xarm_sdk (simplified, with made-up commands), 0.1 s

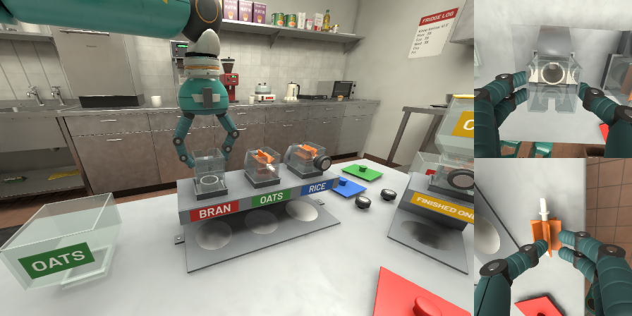R 359 -521 53, 24 7 -97, -93 -26 -26, 11, tips 0 -15 145, 12 14 146, -12 14 147. L 528 60 207, 1 1 -100, 33 -94 0, 53, tips 0 35 145, 12 -35 146, -12 -35 146. Base. Head 0 23. Camera 201 0 340, 92 0 -39, 0 -100 0
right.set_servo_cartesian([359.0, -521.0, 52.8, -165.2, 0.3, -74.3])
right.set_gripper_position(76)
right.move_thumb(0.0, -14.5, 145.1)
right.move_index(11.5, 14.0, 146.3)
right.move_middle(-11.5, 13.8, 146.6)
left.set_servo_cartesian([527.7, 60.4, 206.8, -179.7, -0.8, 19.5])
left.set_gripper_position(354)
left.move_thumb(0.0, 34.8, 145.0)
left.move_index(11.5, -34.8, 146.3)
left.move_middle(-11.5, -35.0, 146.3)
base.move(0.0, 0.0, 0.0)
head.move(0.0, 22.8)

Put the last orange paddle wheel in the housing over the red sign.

right.set_servo_cartesian([361.0, -521.0, 44.8, -165.2, 0.2, -74.4])
right.set_gripper_position(22)
right.move_thumb(0.0, -11.1, 145.1)
right.move_index(11.5, 10.5, 146.3)
right.move_middle(-11.5, 9.5, 146.6)
left.set_servo_cartesian([526.7, 60.4, 197.8, -179.7, -0.8, 19.5])
left.set_gripper_position(253)
left.move_thumb(0.0, 18.1, 141.2)
left.move_index(11.5, -20.3, 143.5)
left.move_middle(-11.5, -21.5, 143.6)
base.move(-0.1, 0.0, 0.0)
